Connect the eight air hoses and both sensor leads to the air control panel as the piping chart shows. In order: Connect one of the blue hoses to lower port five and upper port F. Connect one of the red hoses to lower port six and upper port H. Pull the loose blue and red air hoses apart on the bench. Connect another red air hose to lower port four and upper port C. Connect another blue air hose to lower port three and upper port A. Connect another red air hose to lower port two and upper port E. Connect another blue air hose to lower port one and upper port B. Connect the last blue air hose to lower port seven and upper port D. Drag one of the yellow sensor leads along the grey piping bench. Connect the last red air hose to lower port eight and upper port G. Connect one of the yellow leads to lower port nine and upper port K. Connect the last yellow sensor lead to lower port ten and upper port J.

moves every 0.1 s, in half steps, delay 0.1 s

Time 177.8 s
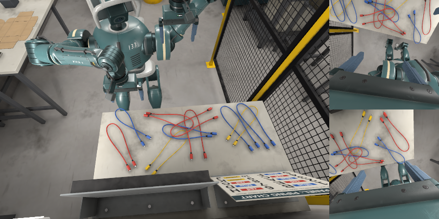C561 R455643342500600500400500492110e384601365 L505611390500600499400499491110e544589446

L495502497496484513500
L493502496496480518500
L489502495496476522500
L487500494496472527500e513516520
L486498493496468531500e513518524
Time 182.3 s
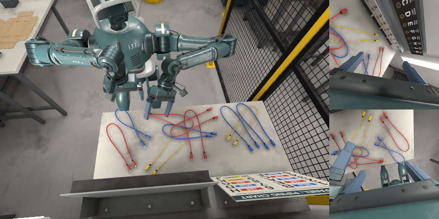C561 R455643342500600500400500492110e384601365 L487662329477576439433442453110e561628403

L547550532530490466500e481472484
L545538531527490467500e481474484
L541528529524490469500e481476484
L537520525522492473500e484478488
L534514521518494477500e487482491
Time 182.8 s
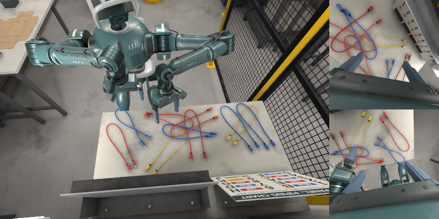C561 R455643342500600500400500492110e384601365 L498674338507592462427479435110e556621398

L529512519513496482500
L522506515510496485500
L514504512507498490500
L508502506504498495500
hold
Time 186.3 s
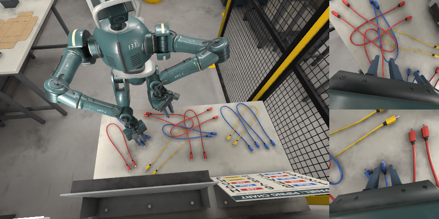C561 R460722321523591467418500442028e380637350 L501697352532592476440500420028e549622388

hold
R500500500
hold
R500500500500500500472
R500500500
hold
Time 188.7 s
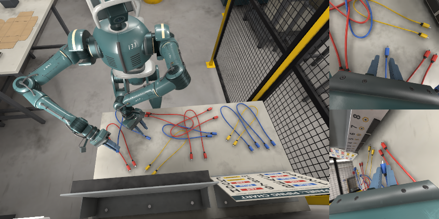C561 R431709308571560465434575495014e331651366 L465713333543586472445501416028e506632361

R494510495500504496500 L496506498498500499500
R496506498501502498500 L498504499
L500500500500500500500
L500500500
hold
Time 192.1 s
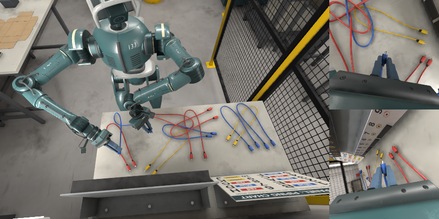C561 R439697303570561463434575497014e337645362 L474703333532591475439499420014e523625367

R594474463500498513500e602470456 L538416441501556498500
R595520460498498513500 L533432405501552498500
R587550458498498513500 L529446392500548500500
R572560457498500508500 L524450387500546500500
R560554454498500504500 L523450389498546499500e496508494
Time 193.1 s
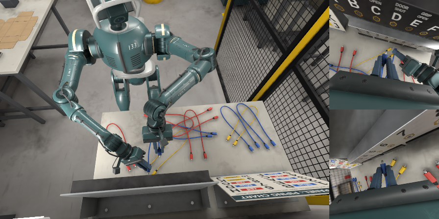C561 R474705283562570465424565495014e382653350 L490672294504592462401500489014e533622374

R504508491 L501496489
R502504496 L500500496500502500500
hold
L500500500
hold
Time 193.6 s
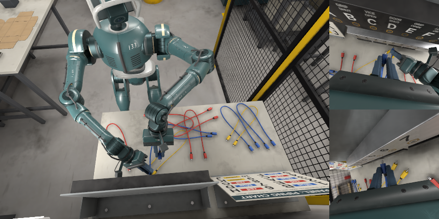C561 R475707280562570464424565495014e386656350 L490671291503592461400500494014e532623373

hold
hold
hold
R508502493497500501500
R516506486497498501500
R514506485
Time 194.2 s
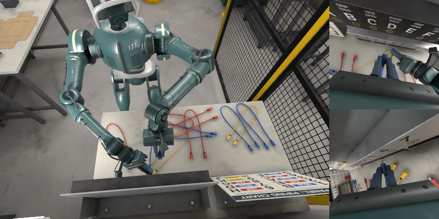C561 R475707280562570464424565495014e387656350 L490671291503592461400500494014e532623373

R507502486
R502500483497502501500
R500498482
R498500486
hold
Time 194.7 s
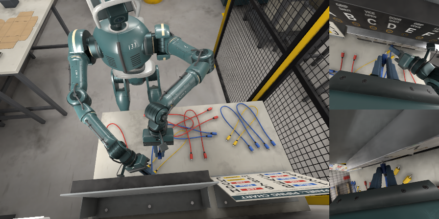C561 R477707276561570464423564494014e394658352 L490671291503592461400500494014e532623373

hold
hold
R498498486498504499500
R497498479496504498500
R496496471494504499500
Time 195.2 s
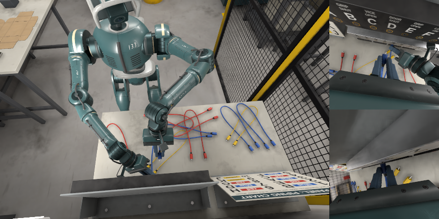C561 R478707276561570464423564494014e395658352 L490671291503592461400500494014e532623373

R495496469492506498500
R495494473
R495494473492506498500
hold
hold
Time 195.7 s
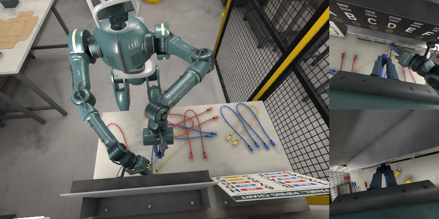C561 R478708275561570463423564494014e398659353 L490671292503592461400500494014e532623373

R496496489496504500500
R498500504498502499500
R499500506500500500500
hold
hold
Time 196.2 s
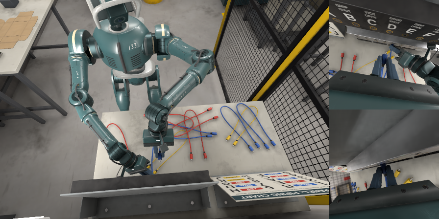C561 R478708275561570463423564494014e395658352 L490671291503592461400500494014e532623373

R500500504500500500514
hold
hold
hold
R498498504 L499498502
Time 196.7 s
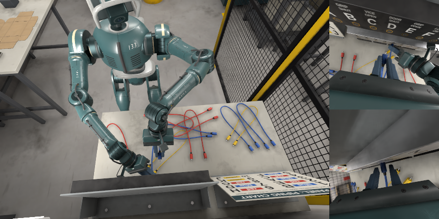C561 R477708275561570463423564494028e395659352 L490671291503592461400500494014e532623373

R488486516e462478490 L488494512
R471476532501500503500e431458486 L472488524
R441480553501498512500 L454482535
R415492570502498523500 L440478540502500501500
R397502579504498533500 L428472520
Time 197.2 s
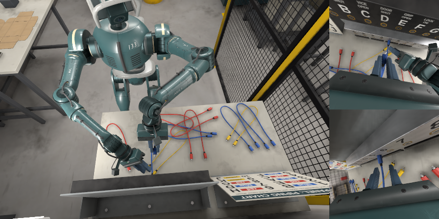C561 R469704283557573463420560493028e382651350 L483668296503592461400500494014e531620373

R389508581504500538500e418424513 L422468491
R387510581503500539500e428426520 L427472458
R385510580503498539500e435436524 L440482437
R387508581503498539500 L458504435
R387508581502498541500 L472524444
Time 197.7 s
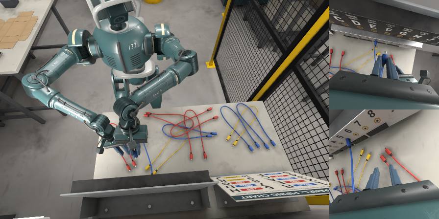C561 R440705304531588464405531493028e360633353 L466662288502592462400500494014e514618367

R391506576503498539500 L488536461
R403504566503500535500e463464526 L497536474
R429504550501500525500e477472520 L501530485
R456502532501500516500 L503520490
R474500516502500510500 L503512495
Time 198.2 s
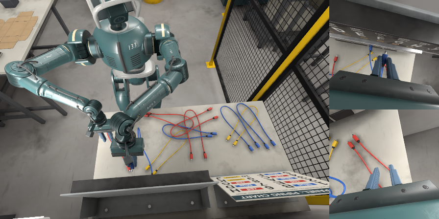C561 R417707320506593465400504493028e349623360 L464670281503592461400500494014e505624362

R488502507501500507500 L501506498
R496502503 L500502500
R499500502
hold
hold
hold
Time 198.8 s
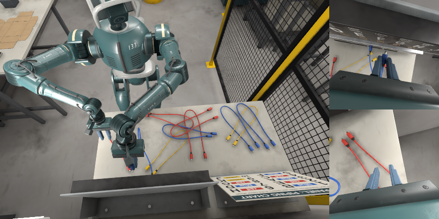C561 R414707322502594465400500493028e348622361 L464671280503592461400500494014e505625362

hold
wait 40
L519502485497498501500e503500499
L536502471496498500500e504502500
L534502472
L513500482
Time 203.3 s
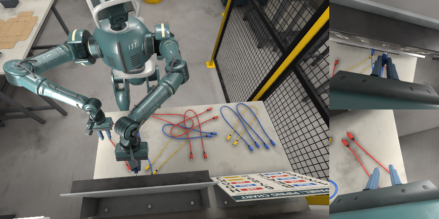C561 R414707322502594465400500493028e348622361 L469671277503592460400500493014e505625362

L501500485
L501500485498498499500
L503500481496498500500
L504500478496498500500
L505500476493498501500
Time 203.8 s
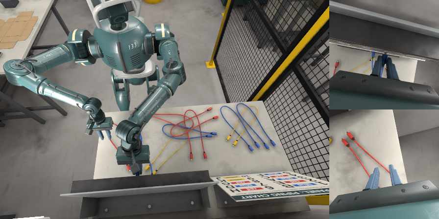C561 R414706322502594465400500493028e348622361 L469671274503591460400500492014e502627361

L506500474491498500500
L506498478
L505498480
hold
hold
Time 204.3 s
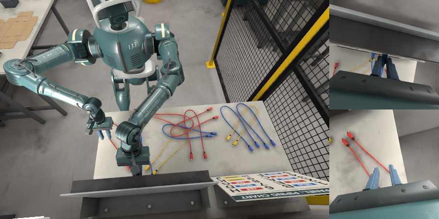C561 R414706322502594465400500493028e348622361 L469671273503591459400500492014e501628361

L506498478491498500500
L507500477489498499500
L507500477490500493500
L508500475493500488500
L507500477493500496500
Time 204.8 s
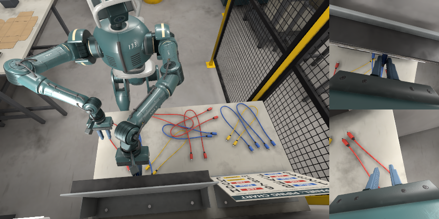C561 R414706322502594465400500493028e348622361 L469671273506591459400502492014e500628361

L507500477489500508500
hold
L505500476491498505500
hold
hold
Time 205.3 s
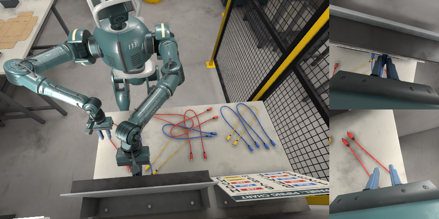C561 R414706322502594465400500493028e348622361 L469671273503591459400500492014e501628361

L503500490496500500500
L501500503500500500500
L500500504
L500500504
hold
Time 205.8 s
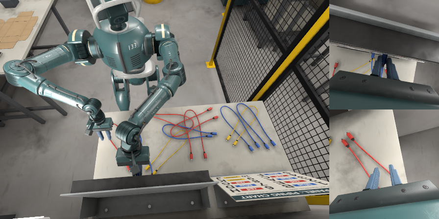C561 R414707322502594465400500493028e348622361 L469671273503591458400500491014e502627361

hold
hold
L500500504502498501514
hold
hold
hold
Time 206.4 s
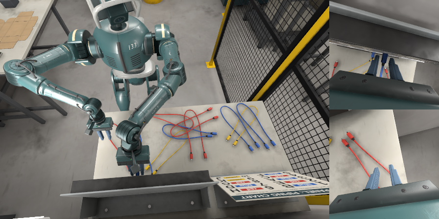C561 R414707322502594465400500493028e348622361 L469671273503591459400499491028e503627361

R507502490500496500500 L501490507
R520506477498490499500 L500474522
R541508458494480499500 L514462545498494499500e546458520
R561506439490470497500 L538464568496482498500
R575502423488462497500 L561488581494468499500
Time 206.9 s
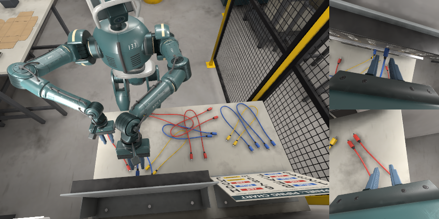C561 R420708315506593463402500483028e351624359 L471665280505591458401500488028e507623363

R584502414487460496500e557526474 L571528582494460499500
R580510419487460496500e556532476 L568562571495458497500
R569520431487464496500e548542479 L559578558495460497500
R549526450489472495500e534538485 L541570543496468498500
R531524468494482495500e522528491 L526548528498478499500
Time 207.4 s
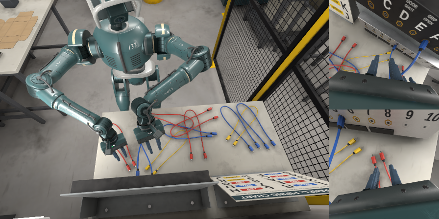C561 R440711296523588459413500451028e365632353 L487676298522587457411500455028e527618372

R515516483496490498500e509520495 L516526517498488499500
R508510493498494499500e504514497 L509514509498494499500
R504506497 L505508504
hold
hold
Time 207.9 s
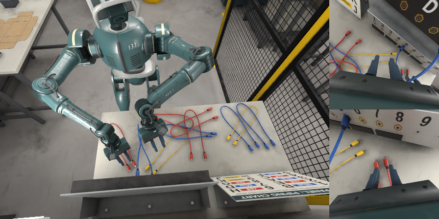C561 R443714293527587459417500445028e368637351 L490682301526587457415500448028e530620373

hold
R499512493498498499500
R498522486
R500530482
R503528484
R506528487
